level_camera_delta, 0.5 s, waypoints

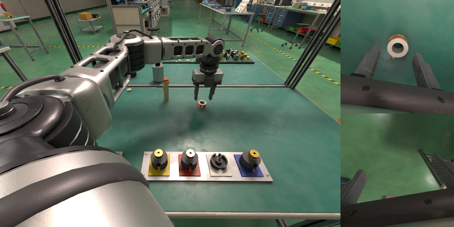R 435 124 -261, 0 100 1, -50 -1 87, 110. L 146 352 512, 0 100 -1, 100 0 3, 54. Base. Head 49 41. Camera 406, 0 66 75, 100 0 0

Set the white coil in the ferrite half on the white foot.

R500500500 L501527499501500500500 B500500500
